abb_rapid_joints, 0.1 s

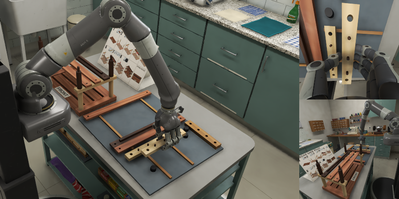R joints 18 47 -15 106 11 33 38, 515 -280 99, 1 -4 -100, -4 -100 4, 30, tips 0 -31 175, 30 23 177, 0 22 178, -30 22 178. Torso joints 873. Base. Camera -329 -988 1131, 57 57 -59, 74 -67 8
MoveAbsJ [18.1,46.8,-15.4,105.9,11.3,32.8,38.1], vmax, fine, tool0;
g_MoveTo 30.3;
Set_thumb [0.0,-31.2,175.1];
Set_index [30.3,22.5,177.4];
Set_middle [0.0,22.4,177.6];
Set_ring [-30.3,22.2,177.6];
Set_torso [873.3];
Set_base [0.0,0.0,0.0];

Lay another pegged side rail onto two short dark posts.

MoveAbsJ [15.4,40.4,-17.0,108.5,7.8,37.0,36.7], vmax, fine, tool0;
g_MoveTo 15.6;
Set_thumb [0.0,-11.6,168.7];
Set_index [30.3,12.2,174.2];
Set_middle [0.0,11.1,173.7];
Set_ring [-30.3,11.0,174.2];
